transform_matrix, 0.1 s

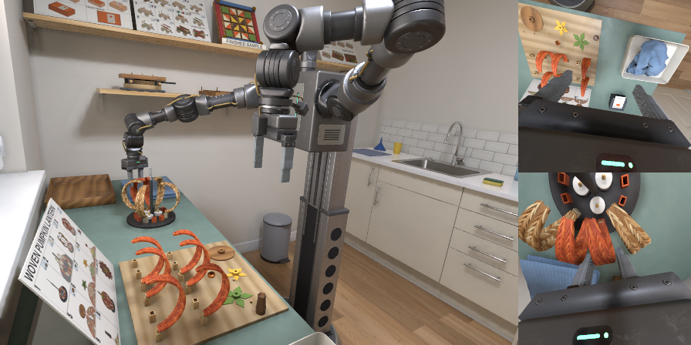R 629 -472 154, -1 1 -100, 86 51 -1, 40. L 431 430 443, 0 0 -100, 0 100 0, 110. Base. Camera 750 971 598, -46 -85 -25, -89 46 7
right matrix: -0.512 0.859 -0.010 0.629 0.859 0.512 0.005 -0.472 0.010 -0.006 -1.000 0.154; gripper: 0.040
left matrix: -1.000 0.000 -0.001 0.431 0.000 1.000 0.000 0.430 0.001 0.000 -1.000 0.443; gripper: 0.110
base: 0.000 0.000 0.000

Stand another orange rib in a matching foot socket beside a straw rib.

right matrix: -0.515 0.857 -0.011 0.629 0.857 0.515 0.005 -0.472 0.010 -0.006 -1.000 0.177; gripper: 0.051
left matrix: -1.000 0.000 0.001 0.431 0.000 1.000 0.000 0.430 -0.001 0.000 -1.000 0.443
